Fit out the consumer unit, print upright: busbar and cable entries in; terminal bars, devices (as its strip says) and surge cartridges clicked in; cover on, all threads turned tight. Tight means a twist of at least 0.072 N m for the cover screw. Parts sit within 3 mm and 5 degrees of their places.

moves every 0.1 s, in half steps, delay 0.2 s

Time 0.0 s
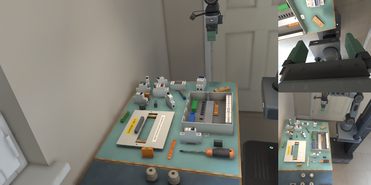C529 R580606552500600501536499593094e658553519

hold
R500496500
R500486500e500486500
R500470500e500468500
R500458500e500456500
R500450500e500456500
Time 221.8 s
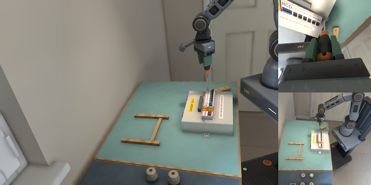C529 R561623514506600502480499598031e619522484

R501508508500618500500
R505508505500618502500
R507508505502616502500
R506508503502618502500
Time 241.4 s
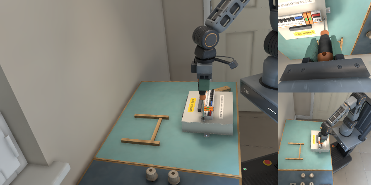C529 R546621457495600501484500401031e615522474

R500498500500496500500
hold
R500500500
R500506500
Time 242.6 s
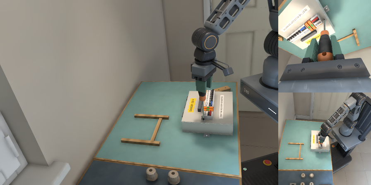C529 R545623456496600503427499431031e613523473

R492506497500618500500
R492506499500616500500
R492506501500616502500
R492506503500618502500
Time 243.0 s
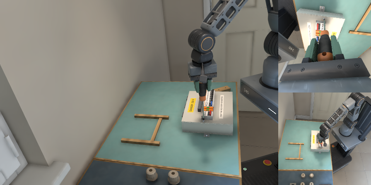C529 R544623455500600506400500510031e610524472

R493506505500618502500
R493506507500616502500
R495506507500616502500
R497506508500618502500
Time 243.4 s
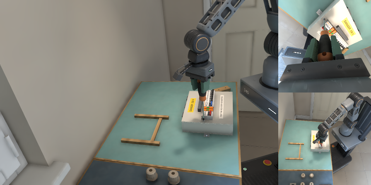C529 R543623456505600504442499582031e607524472

R499506508500618502500
R499506508500618502500
R501506508500618502500
R503506506500616502500
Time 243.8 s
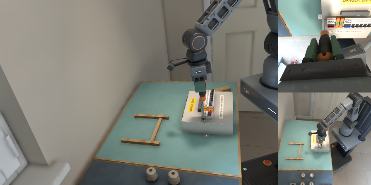C529 R542623457506600500524499597031e607524473

R505506505500618502500
R504506503500618502500
R504504503500610502500
R502496502500570502500
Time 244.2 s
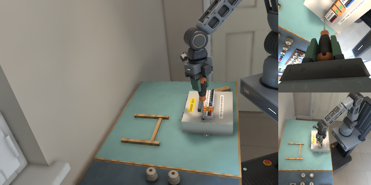C529 R543623459504600495589499546031e608524474

R500490500500520502500
R496490499500458502500
R494494499500410500500
R492500497500388500500
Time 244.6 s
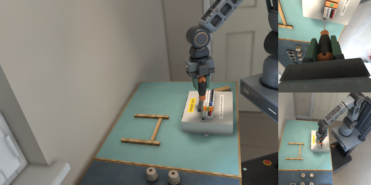C529 R544622459501600495599500511031e611523475

R493500495500384500500
R497500492500384500500
R497500492500384500500
R497500494500384500500
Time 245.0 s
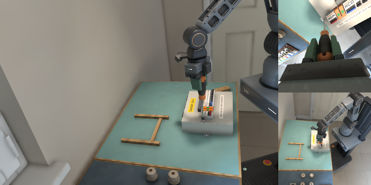C529 R542622458505600497560499580031e609524474

R499498494498384500500
R503498492498382500500
R503500494500384500500
R505500493500384500500
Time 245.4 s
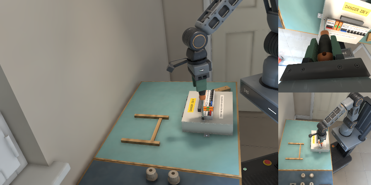C529 R542621457505600501479500598031e608524473

R505500495500384500500
R506500497500386500500
R508500497500386500500
R508500499498384500500
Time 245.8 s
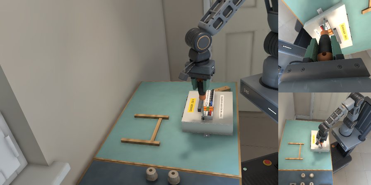C529 R543622455502600505412499548031e609524472

R508498501498384500500
R506498503500386500500
R506500503500386500500
R505500505500382500500
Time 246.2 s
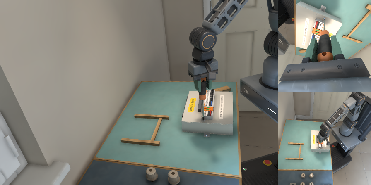C529 R545621455498600505406499466031e612523473

R505500507498384500500
R503500508498384500500
R501498508500392502500
R501498506500432502500
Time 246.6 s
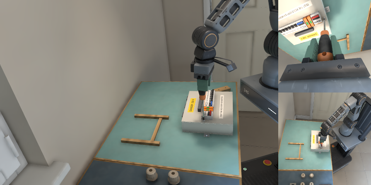C529 R546622456495600501464499407031e614522474

R500500502500474500500
R500500500
hold
hold
